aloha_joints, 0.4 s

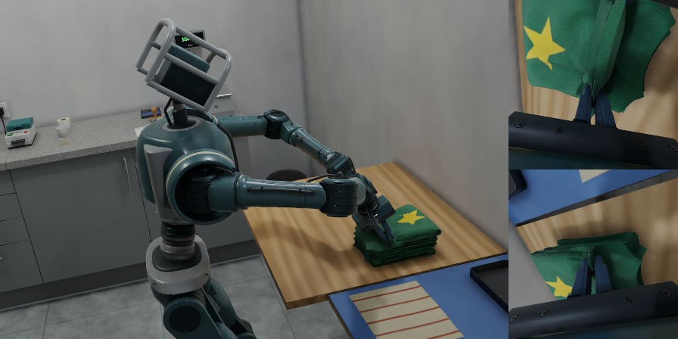R joints 87 26 -110 91 -121 58 169, 562 -94 90, 45 4 -89, -89 2 -45, 8. L joints 80 18 -100 84 56 -65 -15, 565 33 89, 45 -6 -89, -89 2 -45, 7. Torso joints 451. Base. Camera -27 -1456 970, 15 91 -39, 97 -20 -11
[1.396, 0.316, -1.747, 1.474, 0.972, -1.129, -0.264, 0.07, 1.523, 0.458, -1.924, 1.589, -2.108, 1.007, 2.954, 0.07, 0.451, 0.000, 0.000, 0.000]

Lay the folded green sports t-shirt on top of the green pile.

[1.395, 0.314, -1.743, 1.463, 0.994, -1.132, -0.277, 0.20, 1.522, 0.461, -1.921, 1.582, -2.084, 1.005, 2.935, 0.16, 0.450, 0.000, 0.000, 0.000]
